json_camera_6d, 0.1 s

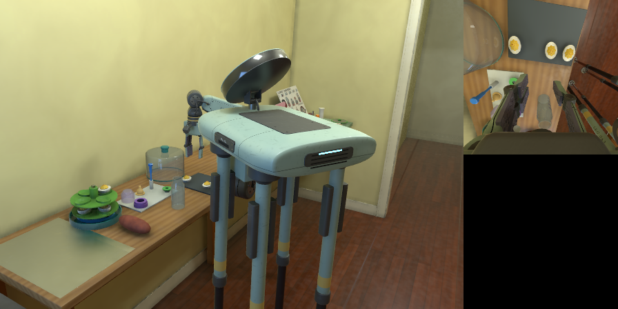R -166 -6 1724, -3 95 32, 91 16 -39, 46. Base. Camera 755, 3 -94 -33
{"arm": {"position": [-0.166, -0.006, 1.724], "rotation": [0.423, -0.279, 0.862, 0.905, 0.164, -0.391], "gripper": 0.046}, "base": [0.000, 0.000, 0.000]}

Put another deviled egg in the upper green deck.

{"arm": {"position": [-0.130, 0.019, 1.756], "rotation": [0.416, -0.288, 0.863, 0.909, 0.159, -0.385], "gripper": 0.046}, "base": [0.000, 0.000, 0.000]}
